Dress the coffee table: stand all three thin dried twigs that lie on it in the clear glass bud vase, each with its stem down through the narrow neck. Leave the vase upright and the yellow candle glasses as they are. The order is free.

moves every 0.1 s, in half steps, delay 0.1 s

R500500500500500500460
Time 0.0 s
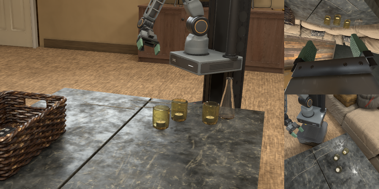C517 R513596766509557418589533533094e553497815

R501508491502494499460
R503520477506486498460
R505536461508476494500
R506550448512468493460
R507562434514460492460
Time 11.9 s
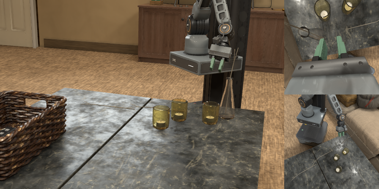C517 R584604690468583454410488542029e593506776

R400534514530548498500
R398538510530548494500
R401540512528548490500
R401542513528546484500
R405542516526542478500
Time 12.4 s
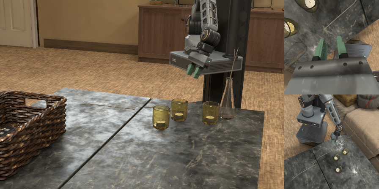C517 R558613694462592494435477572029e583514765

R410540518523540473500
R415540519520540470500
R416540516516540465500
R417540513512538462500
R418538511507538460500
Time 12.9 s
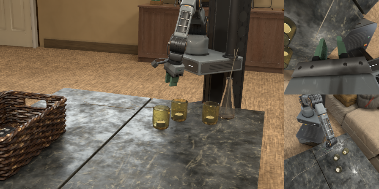C517 R534624699493597521458478588029e565529757

R419538508501538461500
R419538508495538463500
R421538507492538465500
R429536506488534466500
R440532506486530473500
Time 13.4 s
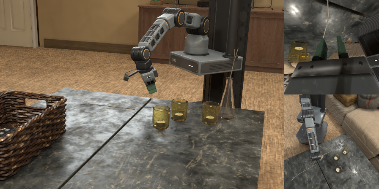C517 R513634702534593514485491598029e543552758

R458530505488522481500
R473526503491516489500
R487516501
hold
R502500499500500500500
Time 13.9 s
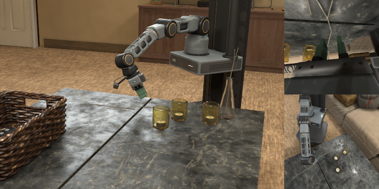C517 R505640703547588500499500600029e534566762

hold
R500502500
R505512502
R512526502500502500500
R516538502
R516544502500502500500
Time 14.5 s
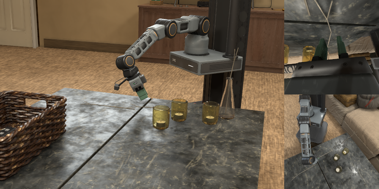C517 R506643703547588500500500600029e534567762

R512540502
R504532500
R500524500
R500518500
R500510500
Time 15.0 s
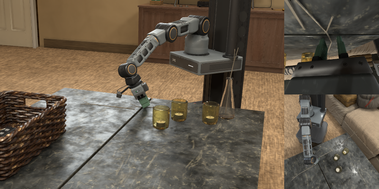C517 R508653703547588500501500600029e535572761

hold
R500508500500500500496
hold
hold
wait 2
R502508504503500501496
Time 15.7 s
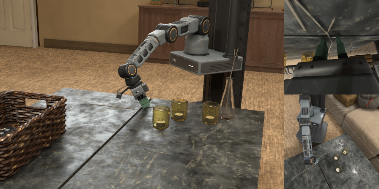C517 R508653703547588499501501600024e535573761

hold
R500508506502500499496
hold
R500508506502502499496
hold
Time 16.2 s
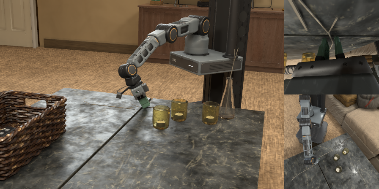C517 R508653702547588499501501600018e535573761

R501508508504500498496
hold
R501508508504500498497
hold
R500508506502500499497
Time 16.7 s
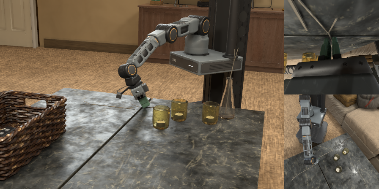C517 R508653702547588499501501600007e535573761

hold
hold
hold
hold
R508488499503496503500
R518466492506488508500
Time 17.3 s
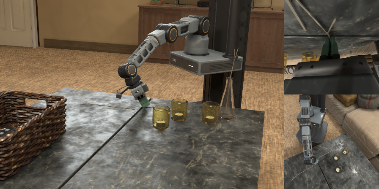C517 R508653703547588499501501600003e535573761

R535438479505480517500
R547424472506472524497
R556412468505466533500
R560408466505462537500
R560406468502462540505
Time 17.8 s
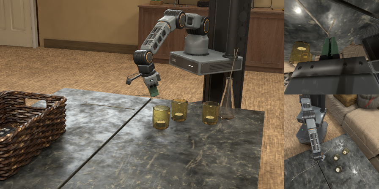C517 R519635696526596512478493597003e544554756

R559410471498464542500
R559410471495464544500
R559410471490464543500
R562410472485464541500
R566410472481464538500
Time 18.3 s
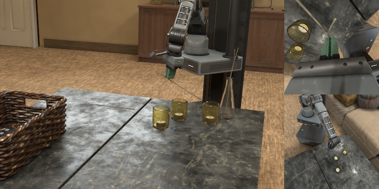C517 R535611688482598509452483586003e565530757

R572412474480464535500
R577412476477462533500
R581412481476460530500
R585414486474458526500
R587416491473458524500
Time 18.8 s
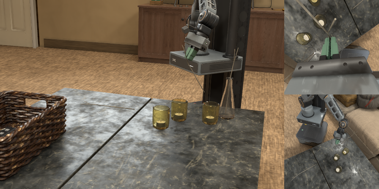C517 R556587682455587479430480568003e581512768

R589420495473456522500
R591422494474454520500
R591424494474454520500
R593426489474454520500
R594430486473456518500
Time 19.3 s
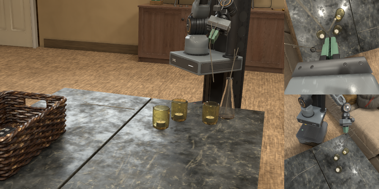C517 R580566680456567440411477540003e590500785

R589440484477460516500
R580448484479464513500
R562464482485472511500
R543478484488480507500
R521490489
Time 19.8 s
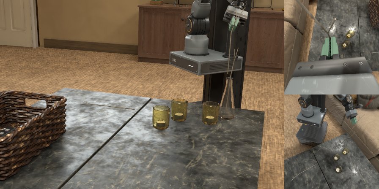C517 R600552675471549418406470516003e593497792

R507496495
hold
R500500500500500500500
R498502501
R496516500
R495530498
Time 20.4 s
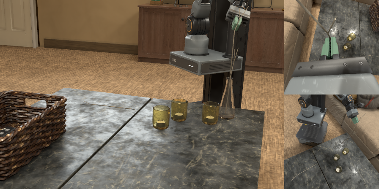C517 R602551674473547416406470514003e594497791

R497540497
R498544501
R500556500501500502500
R502570499
R504582498503500503500
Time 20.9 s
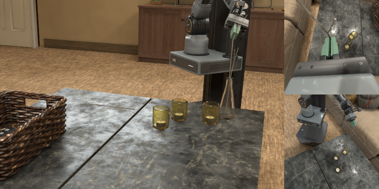C517 R601562674472547416406469514003e595499787

R504588498506500504500
R504590498508500503500
R503588501505500502500
R500580504503500503500
R498572505
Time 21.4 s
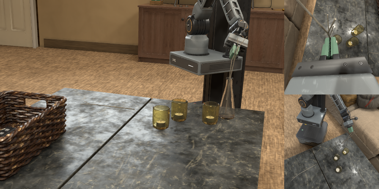C517 R602585673471550418407466512003e599506776

R500556504
R500542504
R499522503
hold
hold
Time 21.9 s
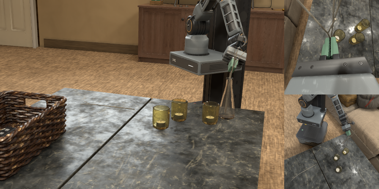C517 R602599674471550418407465512003e601512770

hold
R500498500502500499516
hold
hold
hold
hold
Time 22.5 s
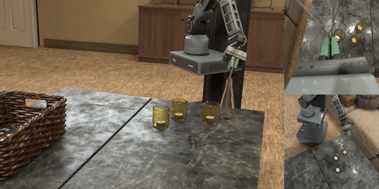C517 R602599674471551419407465512010e601512770

hold
hold
hold
R494496522502504499509
R485496546503512497500
R464504563506526493500
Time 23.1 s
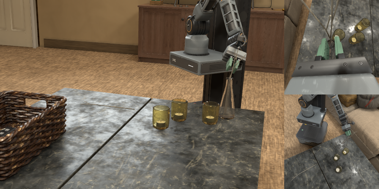C517 R602598675470551420407466513019e601511771

R438518565511538491500
R411528553511546491500
R394534536508552492500
R382536519506552493500
R380534505502550495500
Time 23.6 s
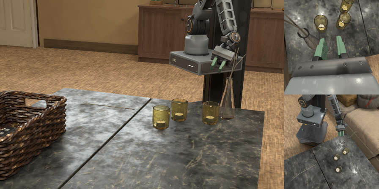C517 R584603690450559437414471541028e597508773

R379534497500546496500
R381534496498544496500
R379532497496544495500
R380532499496544495500
R382532502498544494500
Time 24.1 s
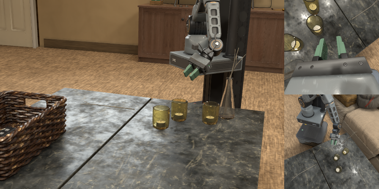C517 R552612690431562463437475574028e586516763

R383532506497544493500
R384534508495542493500
R383534510495542493500
R385534511495542493500
R386534513494542492500
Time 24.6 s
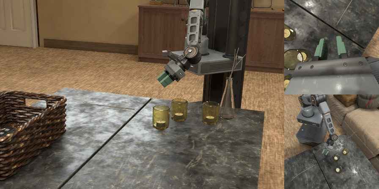C517 R521621693426566490470481593028e571528756

R386534513492542492500
R385532516491540495500
R387532520490538496500
R389534521485538495500
R401534522484536494500
